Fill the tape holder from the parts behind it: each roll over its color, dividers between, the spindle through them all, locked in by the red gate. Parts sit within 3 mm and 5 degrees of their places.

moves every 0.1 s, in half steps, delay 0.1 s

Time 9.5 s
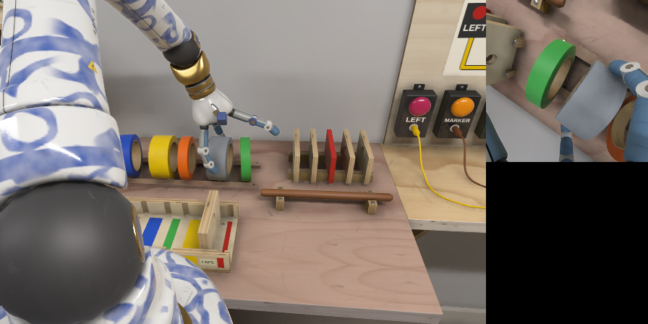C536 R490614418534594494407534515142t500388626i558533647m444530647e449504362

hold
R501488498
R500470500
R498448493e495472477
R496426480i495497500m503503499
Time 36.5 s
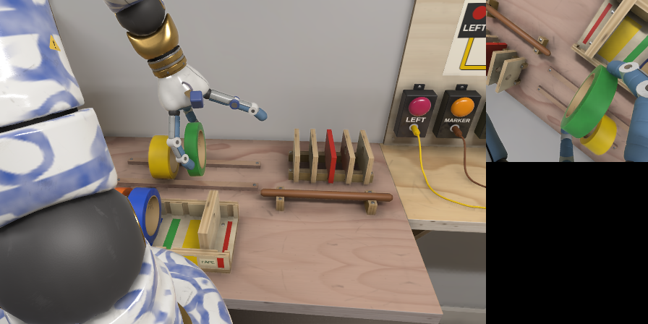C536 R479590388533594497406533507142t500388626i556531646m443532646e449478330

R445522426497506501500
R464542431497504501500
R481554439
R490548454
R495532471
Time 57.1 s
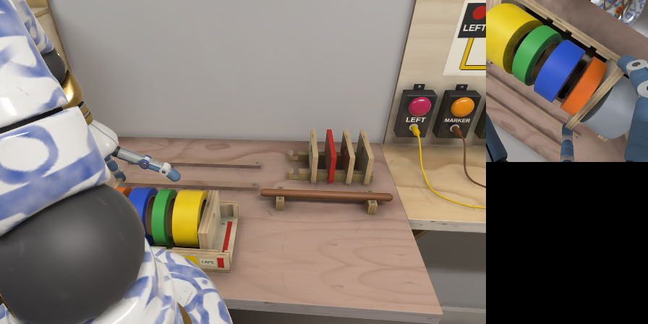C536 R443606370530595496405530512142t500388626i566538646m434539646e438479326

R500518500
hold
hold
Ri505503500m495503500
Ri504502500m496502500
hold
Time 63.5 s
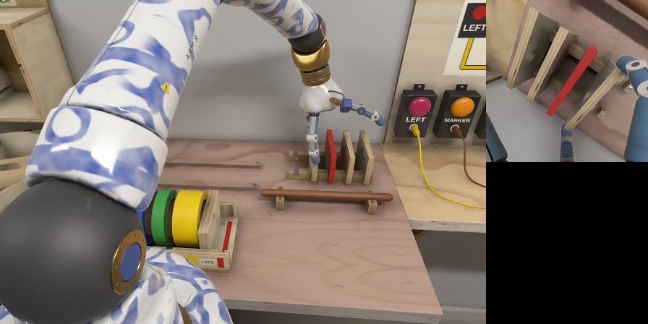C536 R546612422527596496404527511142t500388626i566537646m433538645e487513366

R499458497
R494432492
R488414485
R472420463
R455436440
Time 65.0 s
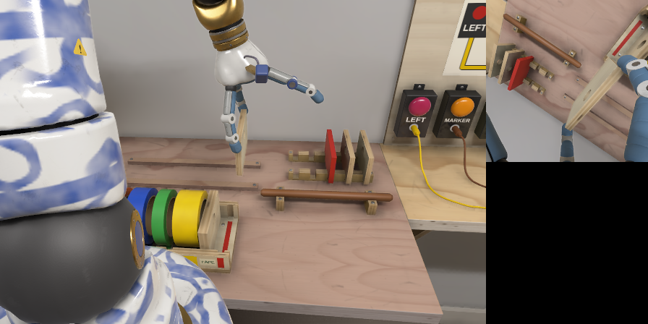C536 R502581391528596497405528511142t500388626i567537646m435538646e462476328

R398496457
R398496459
R398496459
R398498459498500499500
R400502458
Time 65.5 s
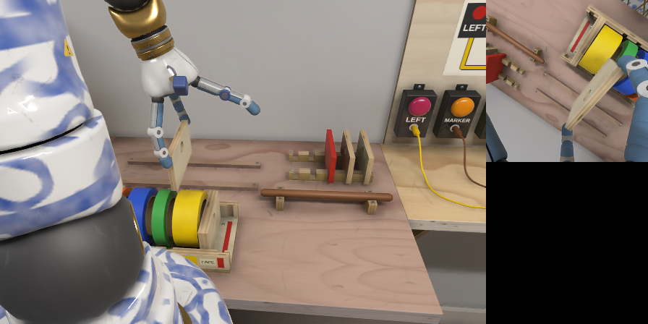C536 R474580379528596497405528511142t500388626i567537646m435538646e459471315

R408506460
R429510467
R451512475
R477506488
R492502497
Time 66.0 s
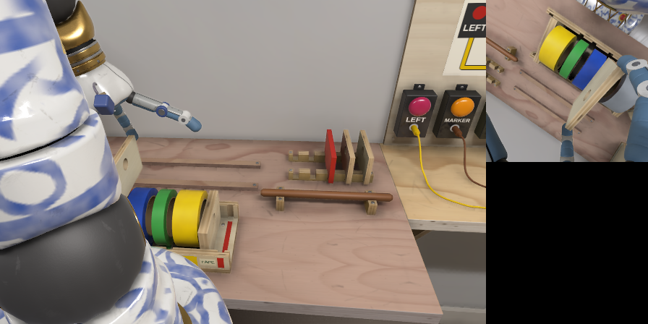C536 R453582370530595496405530511142t500388626i567537646m435538646e456471312

hold
R500500500499500502500
hold
R500502500
R500520500500502500500
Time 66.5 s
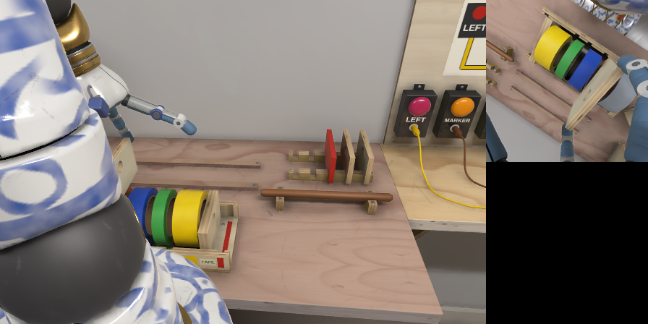C536 R452582369529596496405529510142t500388626i567537646m435538646e456471312

R501540498
R501558498498502499500
R501566498
R500562500e466518537
R500550500
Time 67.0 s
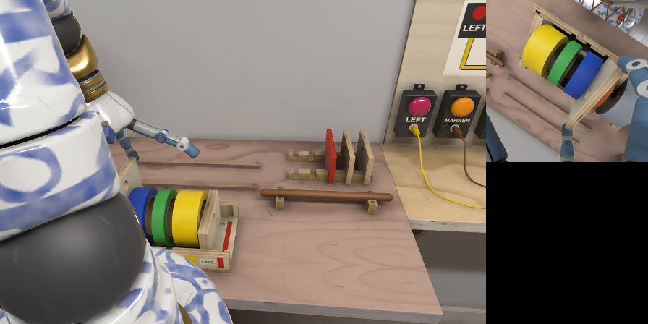C536 R452594369529596494405530512142t500388626i567537646m435538646e451474320

R498544499
R500544500
R500540500
R500532500
R500518500
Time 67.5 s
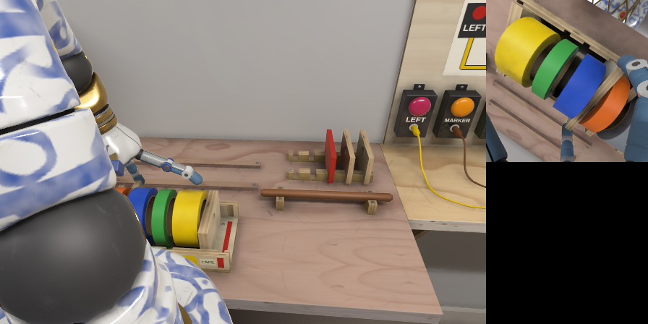C536 R452607369529595494405530512142t500388626i567537646m435538646e444479329

hold
hold
hold
Ri505503500m495503500
Ri504502500m496502500
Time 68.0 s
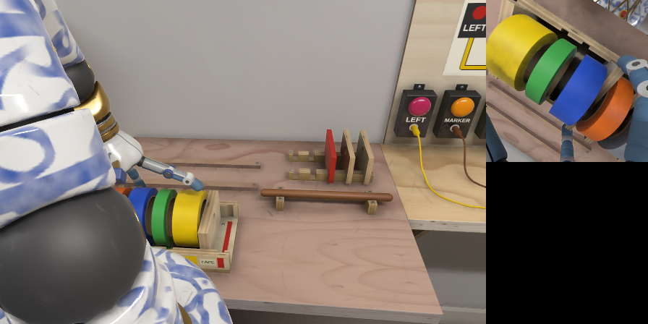C536 R452610369529596495405529512142t500388626i567537646m434538646e443480330

hold
Ri505503499m495502499
hold
Ri503503499
Ri500501500m498501500
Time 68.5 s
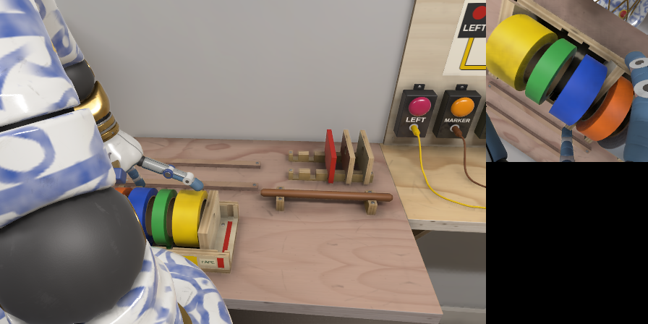C536 R452610369529596495405529512142t500388626i575542645m427542645e443480330

hold
hold
hold
hold
hold
R502478501
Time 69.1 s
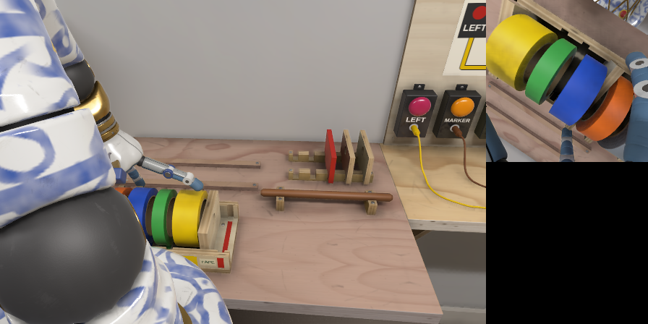C536 R452610369529596495405529512142t500388626i574542645m426543645e443480330

R508454503
R526436511
R546432520
R569450532500500500500
R588474540
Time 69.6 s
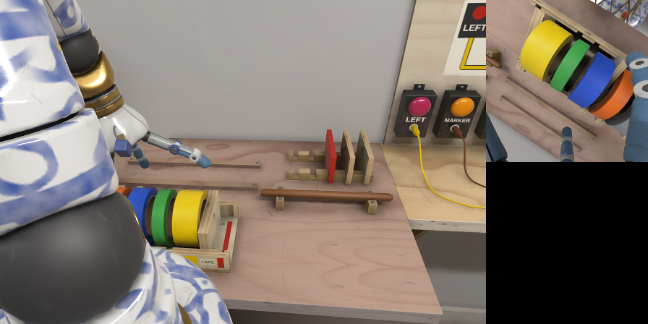C536 R458597371528596495405529512142t500388626i574542645m426543645e450475323

R597490545
R595498545
R597500543
R597500543
R599500544
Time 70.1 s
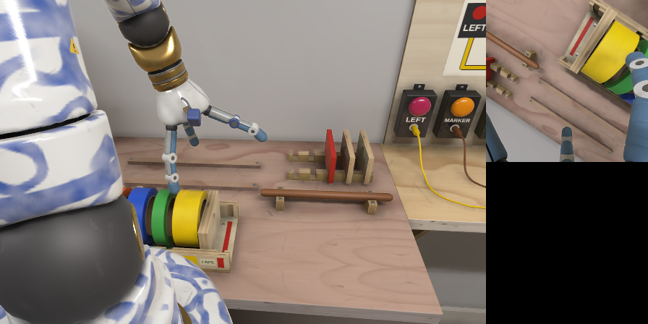C536 R482594383527596495405528512142t500388626i574542645m426543645e458476328

R597500545503498499500
R595500545
R597500543
R597500545e533528545
R595500545e536532544
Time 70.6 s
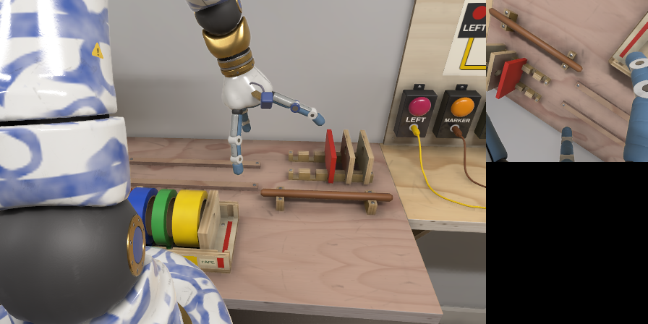C536 R509594395527596495404527511142t500388626i574542645m426543645e467482340

R595500545e545536543
R597502543502500501500e550538540
R595502543
R593500544
R595502545
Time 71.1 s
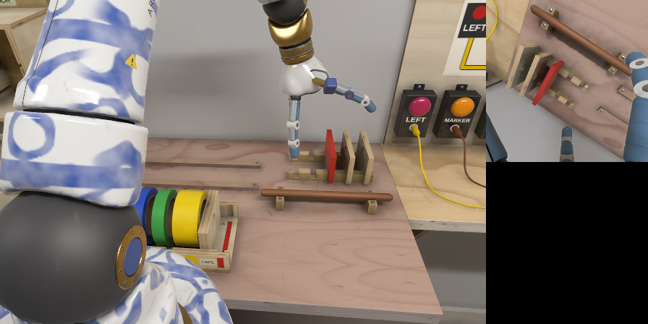C536 R535594407526596495404526511142t500388626i574542645m426543645e480492351

R595508545
R589520543
R580530540503498499500
R560530529
R538524519
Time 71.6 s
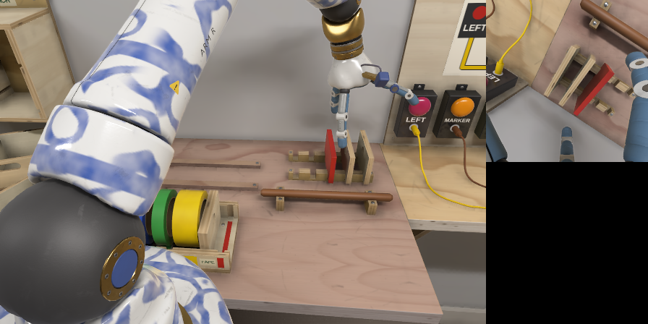C536 R560598418526597496404526511142t500388626i574542645m426543645e497510360

R516514510
R503506503
hold
R500498500500500500500
hold
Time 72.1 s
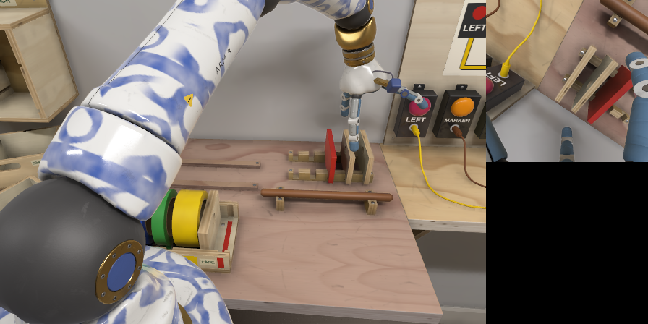C536 R566601420526596497404526511142t500388626i574542645m426543645e501516362

hold
R497522501
R497544501
R500550500
R500544500
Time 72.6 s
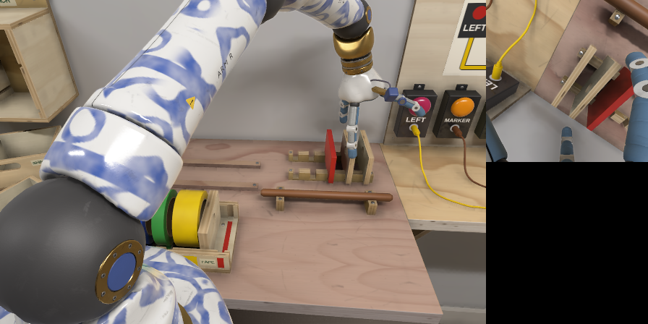C536 R565607421526597496404526511142t500388626i574542645m426543645e501518363

R500524500
R500508500
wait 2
Ri496498501m505498501
hold
Rm505497501
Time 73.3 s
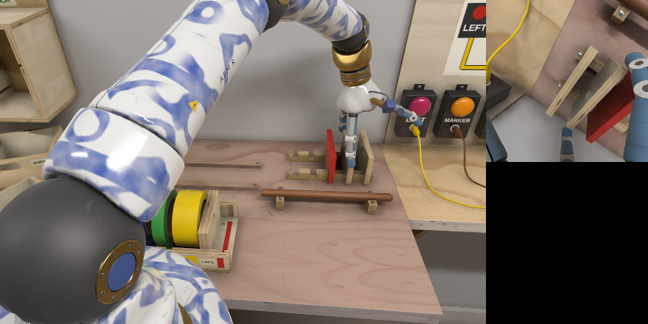C536 R565612420526597496404526511142t500388626i572541646m428542646e502521364

Ri496498500m505497501
Ri496498500m505497500
Ri495498500m504498500
Ri494497500m504498500
Ri492496501m506498501
Ri489495502m508497502
